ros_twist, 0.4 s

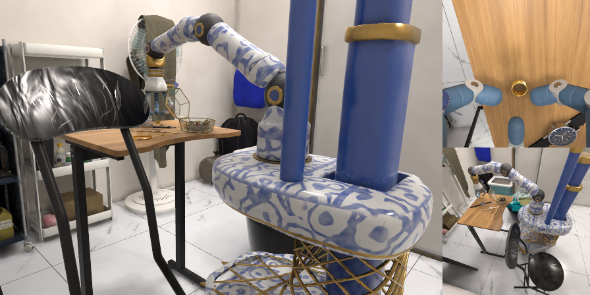R 663 -29 723, -1 0 -100, -80 60 1, 32, tips 0 -24 133, 21 12 133, -21 12 132. Base. Camera -406 757 875, 66 -72 -21, -74 -68 2

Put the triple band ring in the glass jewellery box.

twist: {linear: {x: -0.008, y: 0.006, z: -0.052}, angular: {x: 0.00, y: 0.00, z: 0.00}}
gripper: {position: 0.033}
thumb: {thumb_x: 0.000, thumb_y: 0.000, thumb_z: 0.000}
index: {index_x: 0.000, index_y: 0.000, index_z: 0.000}
middle: {middle_x: 0.000, middle_y: 0.000, middle_z: 0.000}
cmd_vel: {linear: {x: 0.000, y: 0.000}, angular: {z: 0.000}}
